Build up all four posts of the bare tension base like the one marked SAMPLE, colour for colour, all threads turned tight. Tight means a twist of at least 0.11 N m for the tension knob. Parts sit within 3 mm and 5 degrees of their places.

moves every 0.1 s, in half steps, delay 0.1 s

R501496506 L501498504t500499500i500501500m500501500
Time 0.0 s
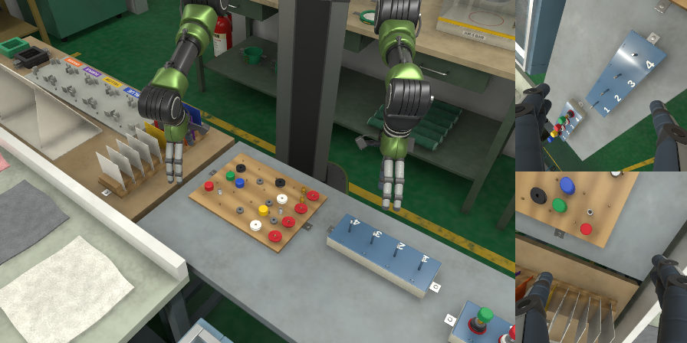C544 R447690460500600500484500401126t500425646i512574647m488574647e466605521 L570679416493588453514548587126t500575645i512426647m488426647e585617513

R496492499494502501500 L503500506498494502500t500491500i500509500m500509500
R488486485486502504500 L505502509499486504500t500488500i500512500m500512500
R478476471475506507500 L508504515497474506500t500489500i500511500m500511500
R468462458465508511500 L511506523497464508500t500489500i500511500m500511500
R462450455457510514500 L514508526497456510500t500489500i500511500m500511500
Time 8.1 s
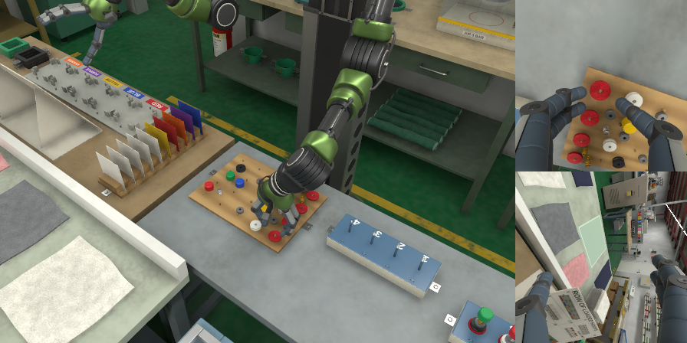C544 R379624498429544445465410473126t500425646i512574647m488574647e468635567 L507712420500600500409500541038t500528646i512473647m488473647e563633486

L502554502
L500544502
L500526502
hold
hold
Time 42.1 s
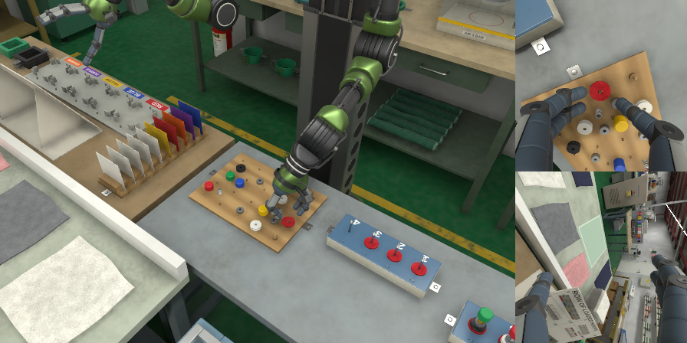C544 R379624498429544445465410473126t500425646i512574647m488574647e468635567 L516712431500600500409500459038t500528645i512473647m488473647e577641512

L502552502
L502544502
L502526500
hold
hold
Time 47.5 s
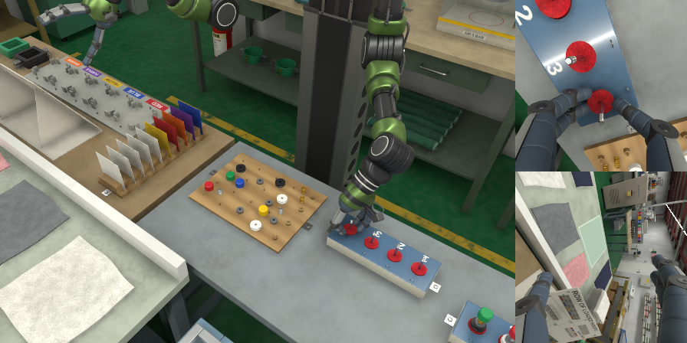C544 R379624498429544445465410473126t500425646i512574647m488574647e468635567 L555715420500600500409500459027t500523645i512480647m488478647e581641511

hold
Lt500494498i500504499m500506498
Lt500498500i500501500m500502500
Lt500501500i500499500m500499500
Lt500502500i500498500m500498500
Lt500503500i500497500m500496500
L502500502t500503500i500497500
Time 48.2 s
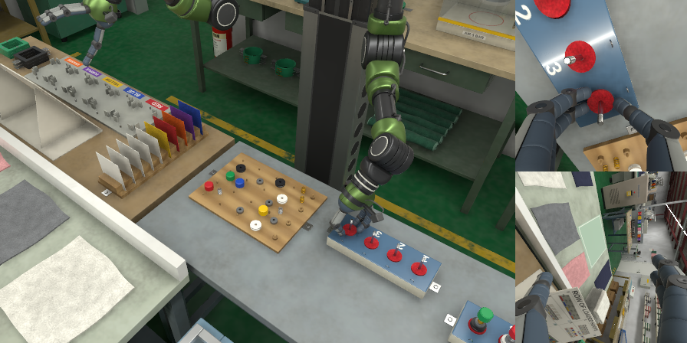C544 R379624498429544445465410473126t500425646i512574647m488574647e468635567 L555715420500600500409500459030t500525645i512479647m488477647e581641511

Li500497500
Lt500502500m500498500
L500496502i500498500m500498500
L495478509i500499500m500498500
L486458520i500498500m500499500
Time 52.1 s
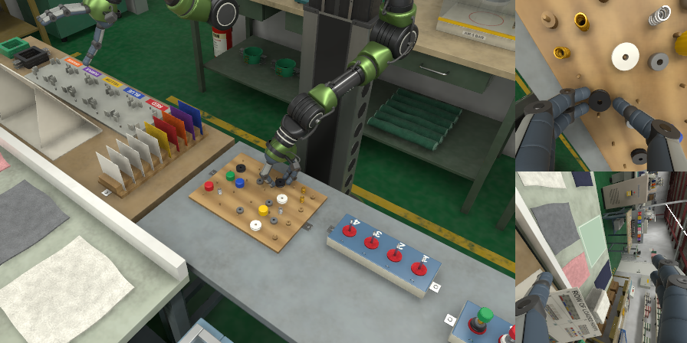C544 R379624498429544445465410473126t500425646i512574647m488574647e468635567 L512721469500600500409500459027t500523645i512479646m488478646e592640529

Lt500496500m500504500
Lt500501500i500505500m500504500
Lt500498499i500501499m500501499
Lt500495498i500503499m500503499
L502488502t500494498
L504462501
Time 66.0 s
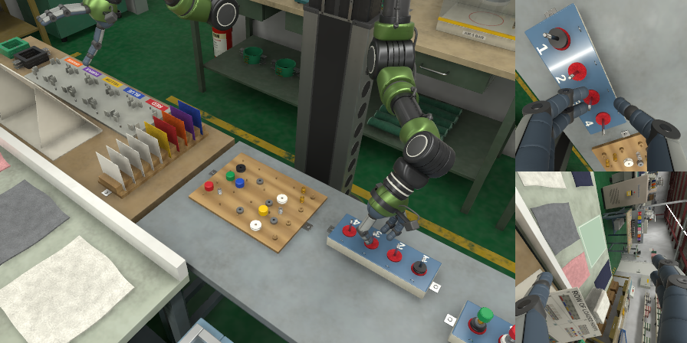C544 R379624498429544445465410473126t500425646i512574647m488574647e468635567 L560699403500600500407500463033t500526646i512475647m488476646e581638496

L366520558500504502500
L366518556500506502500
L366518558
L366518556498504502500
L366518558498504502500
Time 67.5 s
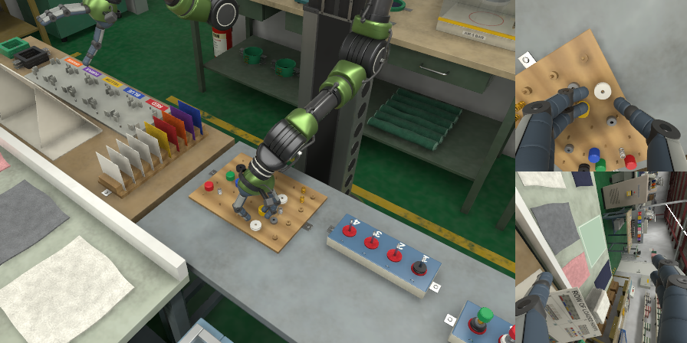C544 R379624498429544445465410473126t500425646i512574647m488574647e468635567 L495711430500600500405500469033t500526646i512475647m488476646e566638501

L496504503
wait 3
L502498502
hold
L504498501
hold
hold
L502524500
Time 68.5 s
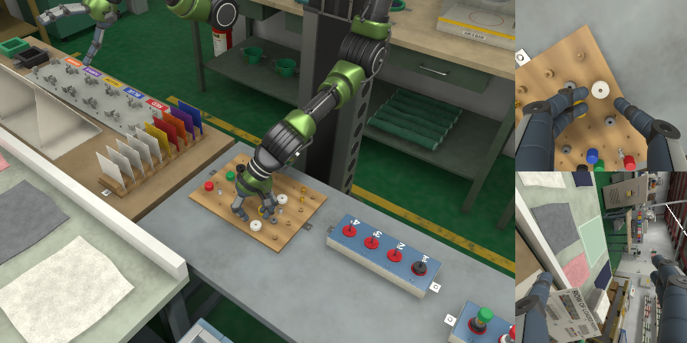C544 R379624498429544445465410473126t500425646i512574647m488574647e468635567 L495712430500600500405500469033t500526646i512475647m488476646e566638501

L502546500
L502554500
L502544500
L502526500
hold
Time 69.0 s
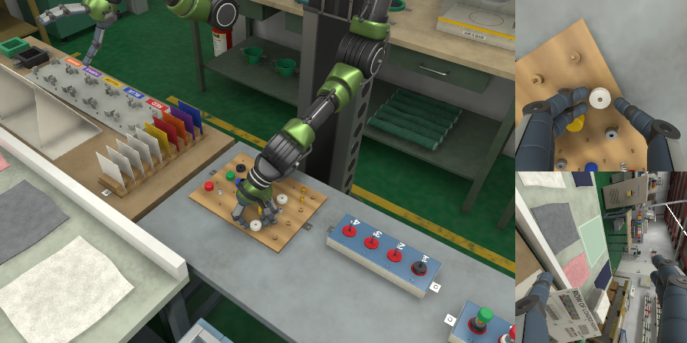C544 R379625498429544445465410473126t500425646i512574647m488574647e468635567 L495720429500600500405500469033t500526646i512475647m488476646e564637498

hold
hold
hold
hold
L502500502t500494500i500505500m500505500
hold
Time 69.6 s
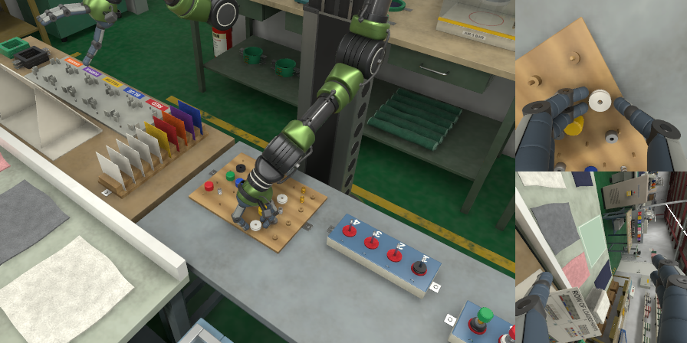C544 R379624498429544445465410473126t500425646i512574647m488574647e468635567 L495721429500600500405500469031t500525646i512476647m488477646e564637498

Lt500494500i500505500m500505500
Lt500494500i500505500m500505500
Lt500499500i500505500m500499500
Lt500497499i500501500m500501500
Lt500494498i500503499m500504499
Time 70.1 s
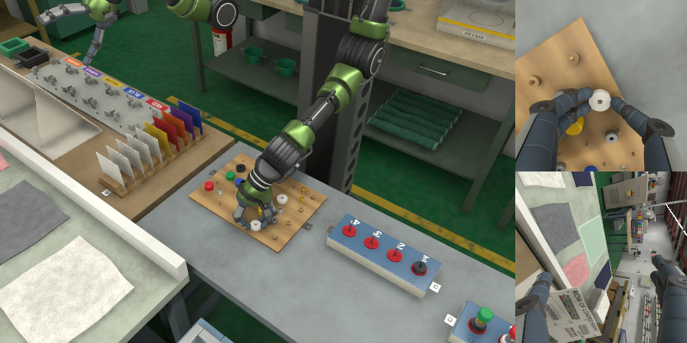C544 R379624498429544445465410473126t500425646i512574647m488574647e468635567 L495721429500600500405500469024t500521646i512481647m488479647e564637498

Lt500492497i500504498m500506498
L502486502
L502462502
L521436493
L554422483500498500500i500505499
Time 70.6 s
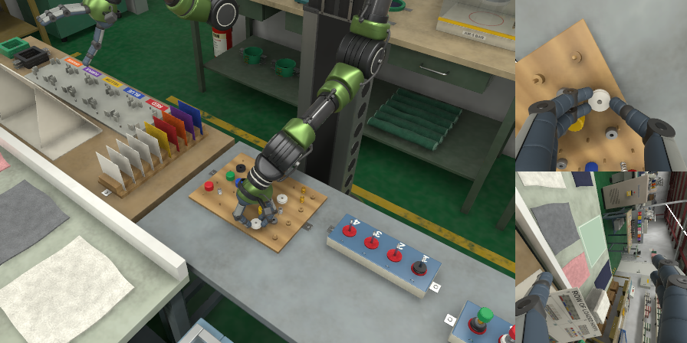C544 R379625498429544445465410473126t500425646i512574647m488574647e468635567 L495716429500600500405500469022t500519645i512481647m488480647e565638500

L591428470500496500500
L620444460500496500500
L635462454500494500500
L641472453
L643478451500494498500
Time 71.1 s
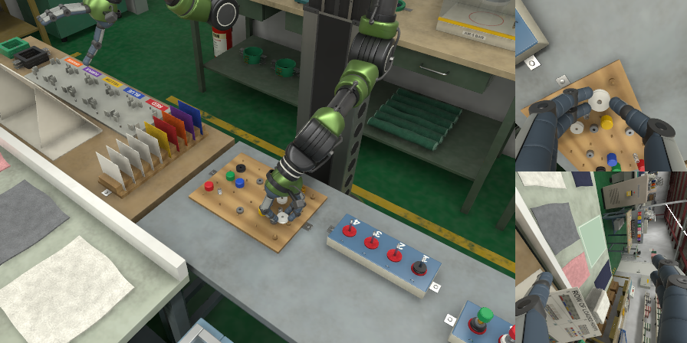C544 R379624498429544445465410473126t500425646i512574647m488574647e468635567 L517705422499600500406499466022t500519645i512481647m488480647e574640504

L643480451
L643480451500494498500
L643478453
L645480453500494500500
L645480453
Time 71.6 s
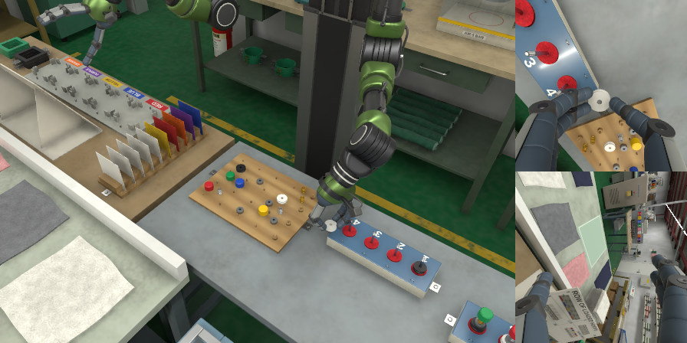C544 R379624498429544445465410473126t500425646i512574647m488574647e468635567 L546701412499600500407500463022t500519645i512481647m488480647e579640503

L639480454500494498500
L629482457
L614488463500496498500
L597492469
L576498478
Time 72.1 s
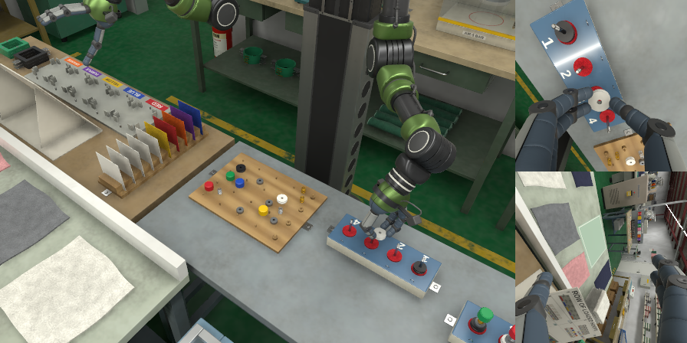C544 R379624498429544445465410473126t500425646i512574647m488574647e468635567 L571699403500600500408500460022t500519645i512481647m488480647e583638497

L554502483
L535506491
L520506495
L510504499
hold
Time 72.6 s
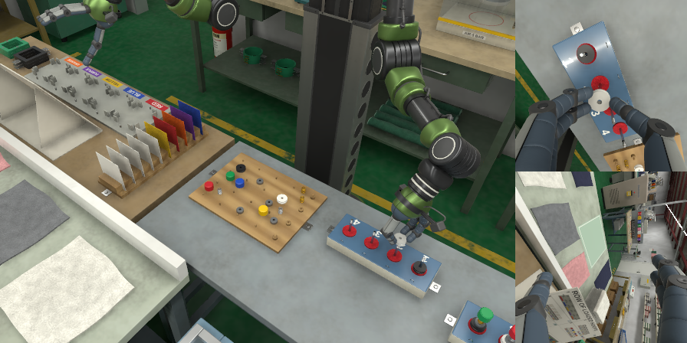C544 R379624498429544445465410473126t500425646i512574647m488574647e468635567 L579700401500600500408500460022t500519645i512481647m488480647e585638494

hold
hold
Lt500495499i500506498
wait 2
L498500502
hold
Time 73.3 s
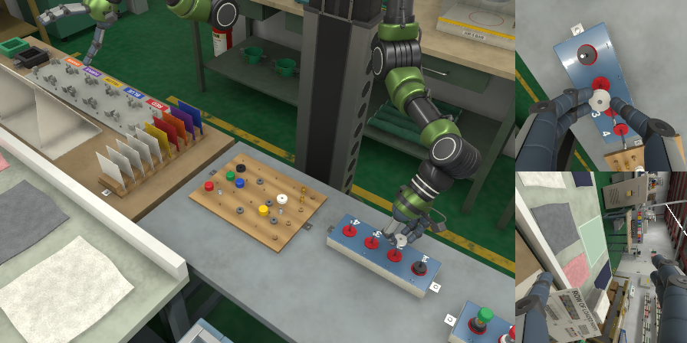C544 R379624498429544445465410473126t500425646i512574647m488574647e468635567 L579700401500600500408500460022t500520646i512482647m488480646e585638494

hold
L500498502
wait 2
L500504502
L500510502
L500516502
L500520502
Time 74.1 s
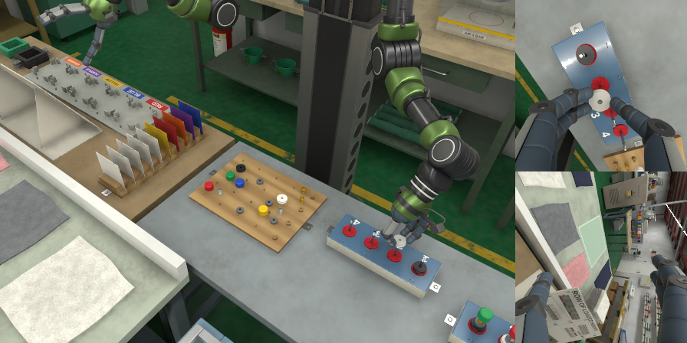C544 R379624498429544445465410473126t500425646i512574647m488574647e468635567 L579701400500600500408500460022t500520646i512482647m488481646e585637493

L500530502
L500540502
L500548502
L500550502
L500540502
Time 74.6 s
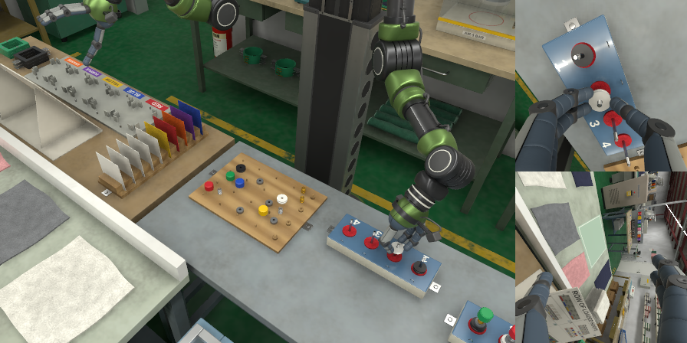C544 R379624498429544445465410473126t500425646i512574647m488574647e468635567 L579710401500600500408500460022t500520646i512482646m488481646e585637492

L500528502
hold
hold
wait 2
Lt500497499i500502499m500502499
Lt500501500i500501500m500501500
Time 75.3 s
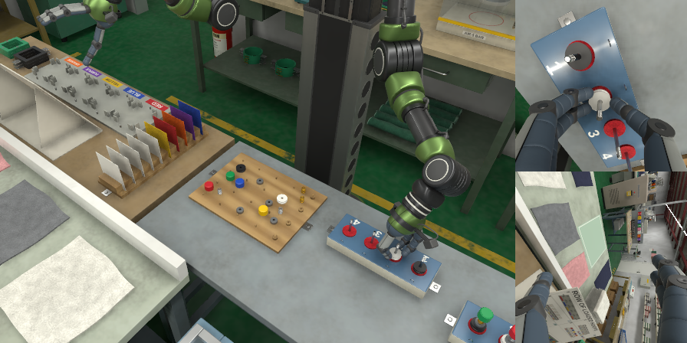C544 R379624498429544445465410473126t500425646i512574647m488574647e468635567 L579713400500600500408500460022t500520646i512482646m488480646e585637491

Lt500502500i500499500m500498500
Lt500503500i500497500m500497500
Lt500504500i500496500m500496500
Li500496500
Lt500503500
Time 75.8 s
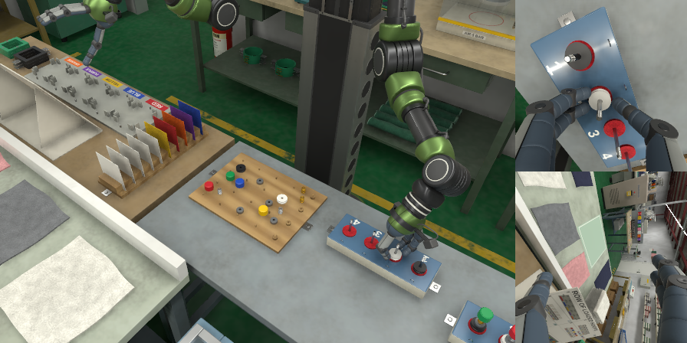C544 R379624498429544445465410473126t500425646i512574647m488574647e468635567 L579713401500600500408500460032t500525646i512477647m488476647e585637491

Li500498500
L502486502
L502464502
L493436507500502500500t500499500
L478412519500508500500
L457412538500516500500
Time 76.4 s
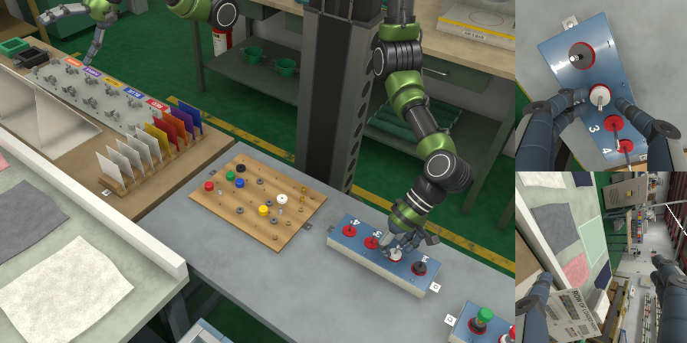C544 R379624498429544445465410473126t500425646i512574647m488574647e468635567 L578707401500600500408500460033t500526646i512476647m488476647e585638494

L431436559500522500500
L411466576502526500500
L400492584502528500500
L399506588502530500500
L397514588500530502500
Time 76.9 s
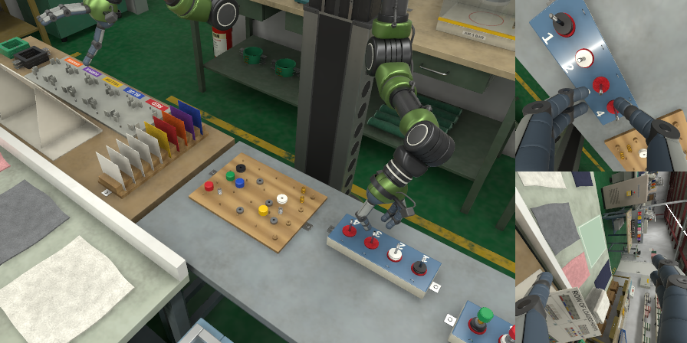C544 R379624498429544445465410473126t500425646i512574647m488574647e468635567 L563698413501600500403501476033t500525646i512476647m488476647e581640505

L397518588500530502500
L396518586500530502500
L398518586500530502500
L398516586500530502500
L399518588500530502500
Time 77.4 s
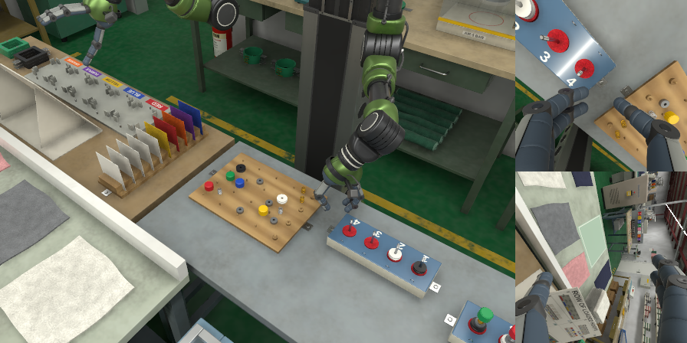C544 R379624498429544445465410473126t500425646i512574647m488574647e468635567 L542701430501600500400501497033t500525646i512476647m488476647e580641515

L396518586500530502500
L400522584500528502500
L407524577500526502500
L422526569500520502500
L437530557
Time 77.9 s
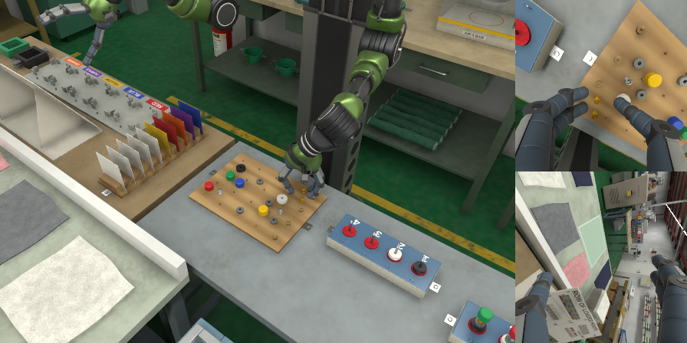C544 R379624498429544445465410473126t500425646i512574647m488574647e468635567 L521706446500600499401500516033t500525646i512476647m488476647e581641519

L455530540
L471528526502502500500
L484522514
L493516507
hold
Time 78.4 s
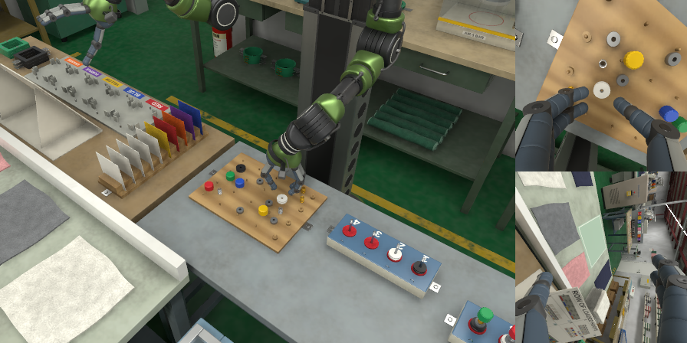C544 R379624498429544445465410473126t500425646i512574647m488574647e468635567 L513711453501600500402501520033t500525646i512476647m488476647e581641518

hold
L502500502
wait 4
L502500500
hold
hold
hold
L502522502
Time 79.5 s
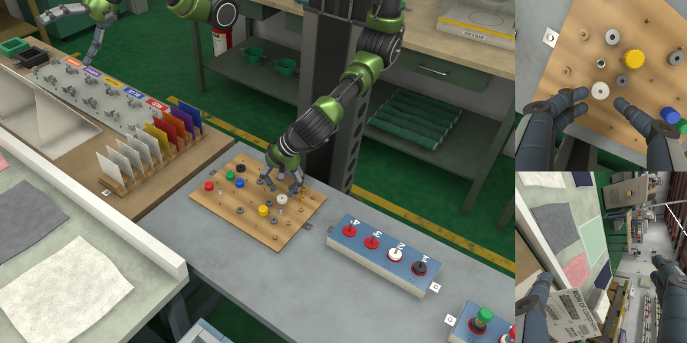C544 R379624498429544445465410473126t500425646i512574647m488574647e468635567 L513712453500600500402500520033t500525646i512476647m488476647e580641518

L502544502
L502552502
L502544502
L502526502
hold
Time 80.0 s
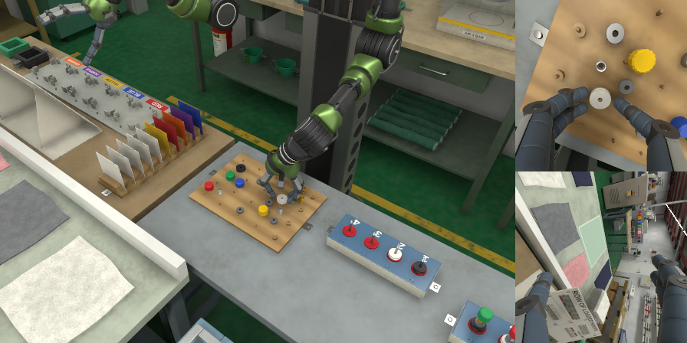C544 R379624498429544445465410473126t500425646i512574647m488574647e468635567 L513720453500600500402500520033t500525646i512476647m488476647e580641517

hold
L502502502
Lt500501499
hold
Lt500495500i500505500m500505500
Lt500496500
Lt500496500i500505500m500505500
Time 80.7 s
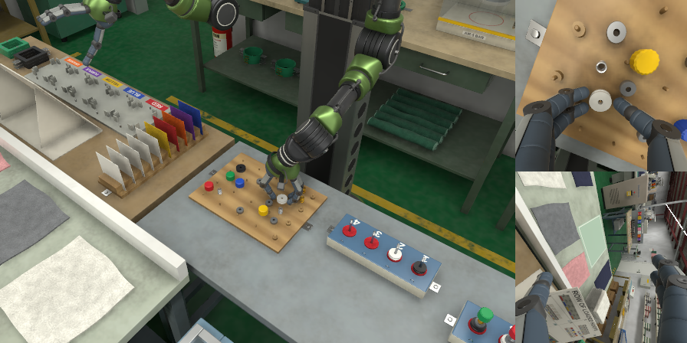C544 R379624498429544445465410473126t500425646i512574647m488574647e468635567 L513721453500600500402500520027t500523645i512478647m488479647e579641517

Lt500495500i500505500m500505500
Li500505500m500502500
Lt500501500i500505500m500500499
Lt500497499i500502499m500503499
Lt500494498i500504498m500506498
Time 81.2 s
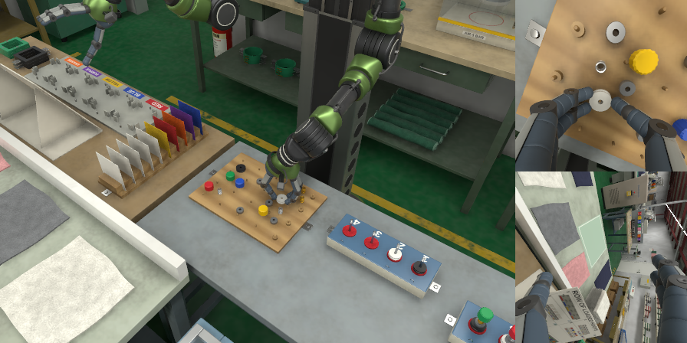C544 R379624498429544445465410473126t500425646i512574647m488574647e468635567 L513721453500600500402500520024t500522646i512482647m488480646e579641517

L502488502m500505499
L502466502
L515440490498496500500
L537422471498486500500
L562424452500476500500
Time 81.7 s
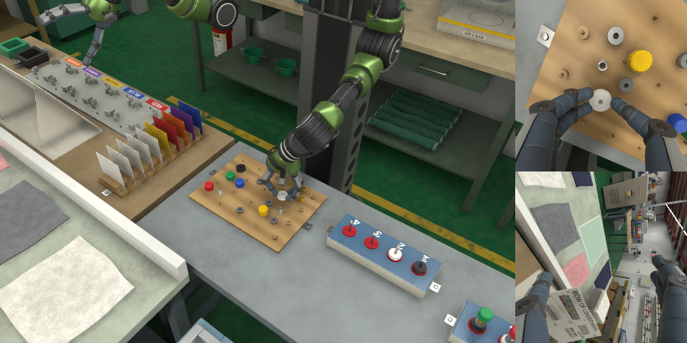C544 R379624498429544445465410473126t500425646i512574647m488574647e468635567 L515713452500600500402500518022t500521645i512482646m488481646e581641519

L584440435500468500500
L599458423500464500500
L606468418500462500500
L608472415500462500500
L608474415500462500500
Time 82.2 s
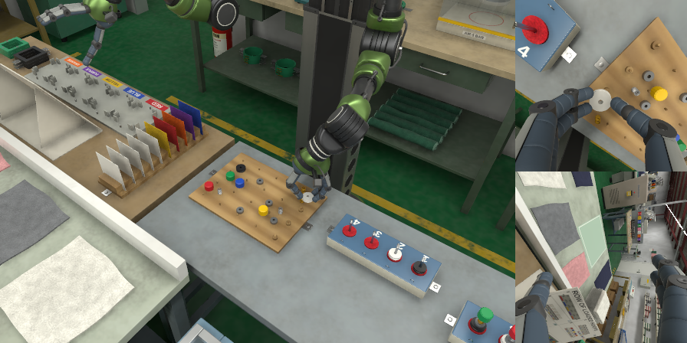C544 R379624498429544445465410473126t500425646i512574647m488574647e468635567 L534704437499600500400499494022t500521645i512482646m488481646e581641519

L608476415500462498500
L608478415500462498500
L604478418500464498500
L599482423500466498500
L586486432498472498500
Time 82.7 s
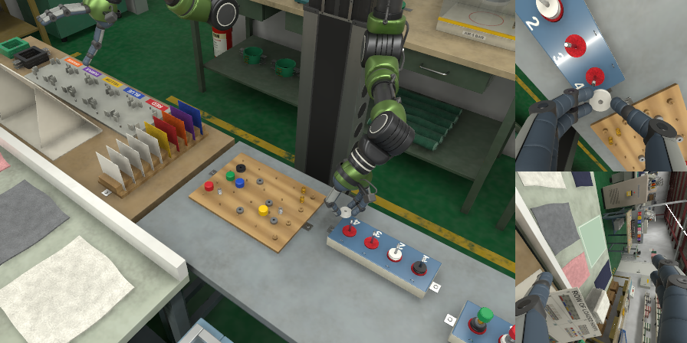C544 R379624498429544445465410473126t500425646i512574647m488574647e468635567 L555700420499600501405500469022t500521645i512482646m488481646e581641511

L573492444498480498500
L557496458
L542500470500494500500
L528504482
L515504490
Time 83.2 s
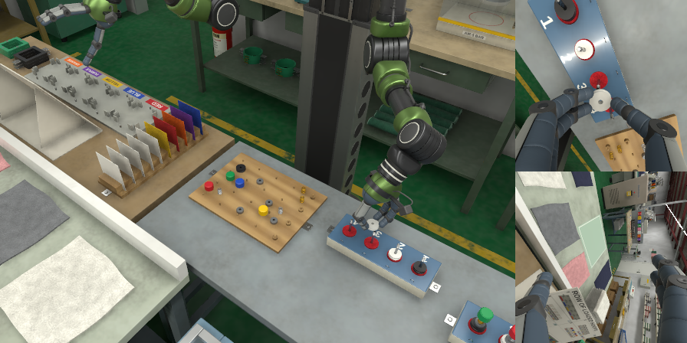C544 R379624498429544445465410473126t500425646i512574647m488574647e468635567 L566699411500600500408500460022t500521645i512482646m488481646e582640505

L507504495
hold
hold
hold
L500504502
L501510504
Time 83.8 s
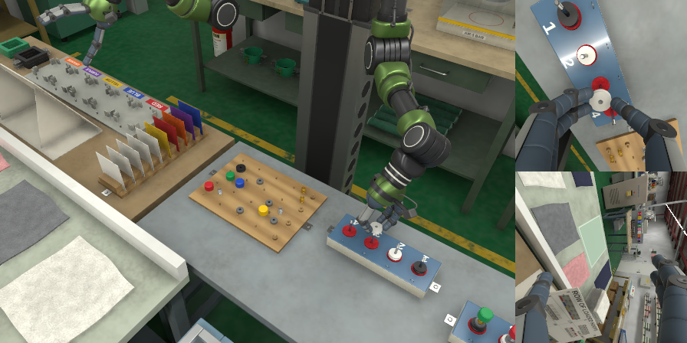C544 R379624498429544445465410473126t500425646i512574647m488574647e468635567 L567700410500600500409500460022t500521645i512482646m488481646e582640503

L501518504
L501522504
L502532502
L502540502
L502548502
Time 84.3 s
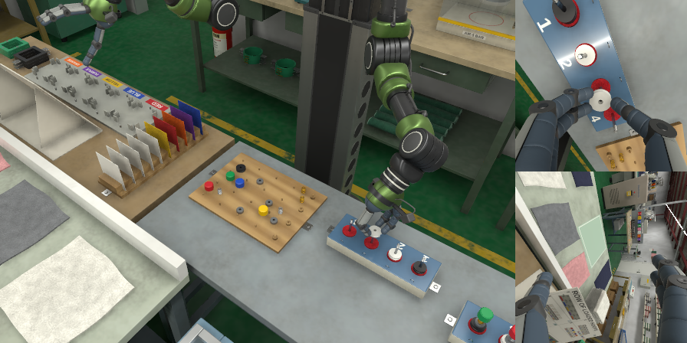C544 R379624498429544445465410473126t500425646i512574647m488574647e468635567 L567705410500600500408500460022t500521645i512482646m488481646e582640503

L500550502
L500542502
L500528500
hold
hold
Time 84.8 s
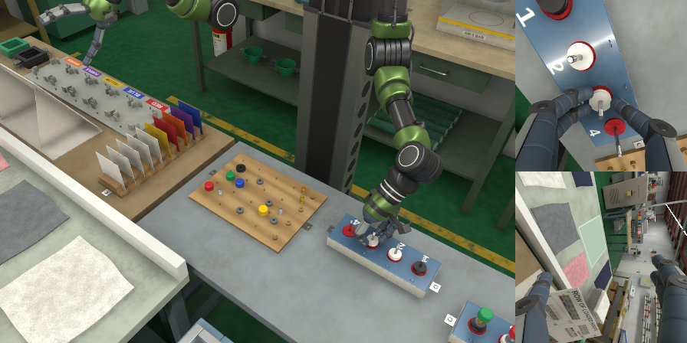C544 R379624498429544445465410473126t500425646i512574647m488574647e468635567 L567713410500600500408500460022t500521645i512482646m488481646e582640502

hold
L502500502
hold
hold
Lt500497499i500502499m500502499
Lt500499500i500500501m500501500
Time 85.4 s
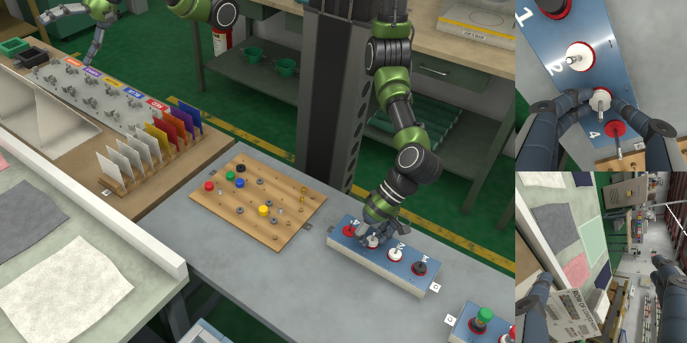C544 R379624498429544445465410473126t500425646i512574647m488574647e468635567 L567713410500600500408500460022t500521645i512482646m488481646e582640502

Lt500502500i500498500m500498500
Lt500503500i500497500m500497500
Lt500504500i500496500m500496500
Li500496500m500496500
hold
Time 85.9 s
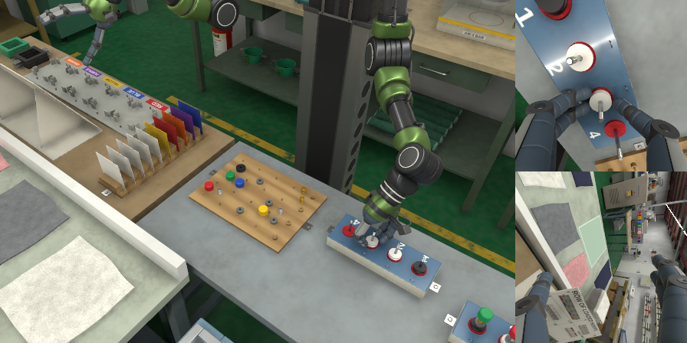C544 R379624498429544445465410473126t500425646i512574647m488574647e468635567 L567713410500600500408500460031t500525646i512478647m488477647e582640502

Li500498500
L501486504
L501462504
L491434509500502500500
L479410521500506500500
L455412542500510500500
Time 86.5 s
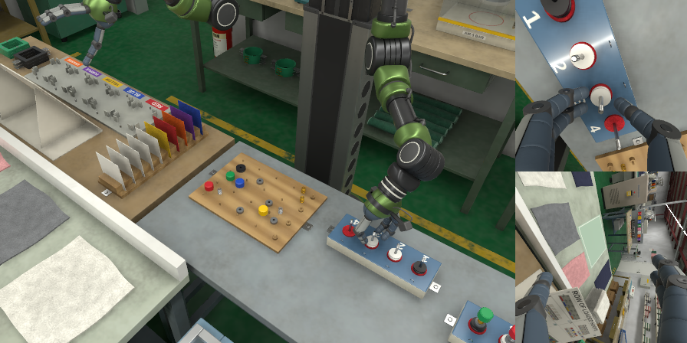C544 R379624498429544445465410473126t500425646i512574647m488574647e468635567 L566707411500600500408500460033t500526646i512476647m488476647e582640504

L430436568500516500500
L410468584500520500500
L401494594500524500500
L400508596500524500500
L400514596500524500500
